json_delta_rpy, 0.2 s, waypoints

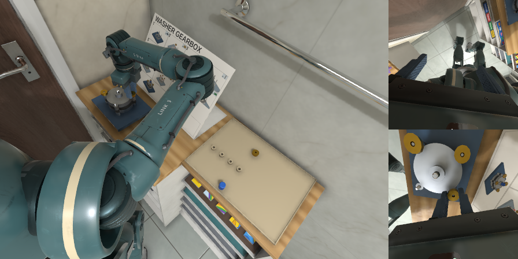R 519 -160 90, 0 0 -100, 92 -40 0, 23. L 240 243 453, 0 0 -100, 0 -100 0, 110. Base. Camera -56 -344 679, 57 -7 -82, -2 -100 8

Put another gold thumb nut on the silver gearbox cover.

{"right": {"position": {"x": 0.8, "y": -1.1, "z": 0.0}, "rotation": {"roll": -0.1, "pitch": -0.5, "yaw": 0.0}, "grip": 0.30}, "left": {"position": {"x": 0.3, "y": -0.3, "z": 0.0}}}
